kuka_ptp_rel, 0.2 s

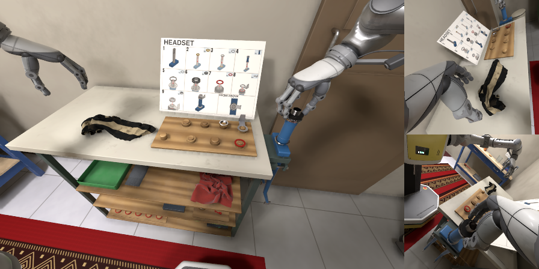R joints 106 80 -87 106 145 -70 -58, 545 -237 133, 0 0 -100, -17 98 0, 50, tips 13 17 134, 25 84 136, 6 83 136, -11 43 71. L joints 51 96 -23 98 121 -80 -26, 554 481 177, 0 0 -100, -64 77 0, 81, tips 11 -2 134, 25 -100 136, 7 -100 135, -11 -100 131. Torso joints 483. Base. Head 5 42. Camera 137 8 391, 74 7 -67, 9 -100 0

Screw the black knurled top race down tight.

R: PTP_REL {A1 0.04, A2 0.06, A3 -0.14, A4 0.18, A5 -0.33, A6 0.62, A7 0.92}
R: GRIP(41.2)
R: SET_thumb({thumb_x 0.9, thumb_y 5.5, thumb_z 0.0})
R: SET_index({index_x 0.0, index_y -6.6, index_z 0.0})
R: SET_middle({middle_x 0.0, middle_y -6.8, middle_z 0.0})
L: GRIP(81.2)
